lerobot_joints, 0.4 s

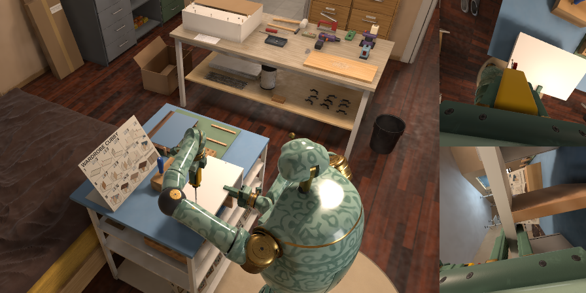R joints 62 34 -116 110 -23 -97 56, 475 -87 166, 96 27 1, 0 0 -100, 16. L joints 115 21 -97 87 -110 110 52, 499 80 378, 4 1 -100, 39 -92 0, 42. Torso joints 360. Base. Camera -299 798 1562, 49 -53 -69, -74 -68 0
{"right_j1.pos": 62.2, "right_j2.pos": 33.5, "right_j3.pos": -116.5, "right_j4.pos": 110.1, "right_j5.pos": -22.7, "right_j6.pos": -96.9, "right_j7.pos": 56.5, "right_grip.pos": 14, "left_j1.pos": 115.4, "left_j2.pos": 20.9, "left_j3.pos": -97.5, "left_j4.pos": 86.7, "left_j5.pos": -109.8, "left_j6.pos": 110.2, "left_j7.pos": 51.9, "left_grip.pos": 38, "t1.pos": 360.5, "forward.pos": 0.0, "left.pos": 0.0, "turn_left.pos": 0.0}

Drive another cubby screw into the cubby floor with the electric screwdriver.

{"right_j1.pos": 62.2, "right_j2.pos": 33.4, "right_j3.pos": -116.7, "right_j4.pos": 109.8, "right_j5.pos": -22.6, "right_j6.pos": -96.8, "right_j7.pos": 56.3, "right_grip.pos": 0, "left_j1.pos": 114.5, "left_j2.pos": 21.1, "left_j3.pos": -97.8, "left_j4.pos": 86.6, "left_j5.pos": -110.2, "left_j6.pos": 109.4, "left_j7.pos": 52.0, "left_grip.pos": 1, "t1.pos": 360.4, "forward.pos": 0.0, "left.pos": -0.1, "turn_left.pos": 0.0}
